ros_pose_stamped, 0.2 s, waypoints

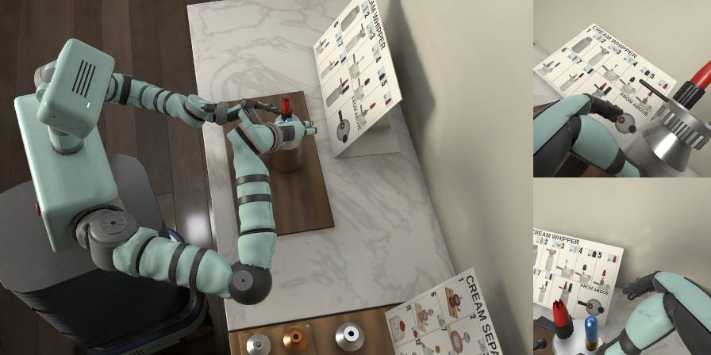R 555 -103 300, 20 57 -79, 94 -34 -1, 81, tips 13 -11 103, 17 89 104, 4 90 105. L 546 26 138, 45 -88 -13, -89 -45 1, 81, tips 13 10 103, 20 -89 104, 5 -89 105. Base. Camera 235 -810 1469, 16 45 -88, 92 -38 -3
right_pose: {position: {x: 0.5549, y: -0.1028, z: 0.3003}, orientation: {x: -0.776, y: -0.543, z: -0.261, w: 0.187}}
right_gripper: {position: 0.0806}
right_thumb: {thumb_x: 0.0127, thumb_y: -0.0108, thumb_z: 0.1031}
right_index: {index_x: 0.0174, index_y: 0.0889, index_z: 0.1039}
right_middle: {middle_x: 0.0036, middle_y: 0.0896, middle_z: 0.1053}
left_pose: {position: {x: 0.5456, y: 0.0256, z: 0.1382}, orientation: {x: 0.642, y: -0.392, z: 0.560, w: 0.347}}
left_gripper: {position: 0.0806}
left_thumb: {thumb_x: 0.0129, thumb_y: 0.0104, thumb_z: 0.1033}
left_index: {index_x: 0.0199, index_y: -0.0891, index_z: 0.1043}
left_middle: {middle_x: 0.0051, middle_y: -0.0888, middle_z: 0.1050}
base: {forward: 0.0000, left: 0.0000, turn_left: 0.000}

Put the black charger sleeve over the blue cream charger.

right_pose: {position: {x: 0.5486, y: -0.1216, z: 0.2806}, orientation: {x: -0.762, y: -0.539, z: -0.292, w: 0.210}}
right_thumb: {thumb_x: 0.0127, thumb_y: -0.0110, thumb_z: 0.1035}
right_index: {index_x: 0.0174, index_y: 0.0894, index_z: 0.1050}
right_middle: {middle_x: 0.0034, middle_y: 0.0891, middle_z: 0.1051}
left_pose: {position: {x: 0.5457, y: 0.0344, z: 0.1388}, orientation: {x: 0.698, y: -0.429, z: 0.490, w: 0.299}}
left_gripper: {position: 0.0655}
left_thumb: {thumb_x: 0.0129, thumb_y: -0.0026, thumb_z: 0.1043}
left_index: {index_x: 0.0199, index_y: -0.0771, index_z: 0.1053}
left_middle: {middle_x: 0.0051, middle_y: -0.0758, middle_z: 0.1050}
base: {forward: 0.0000, left: 0.0001, turn_left: 0.001}
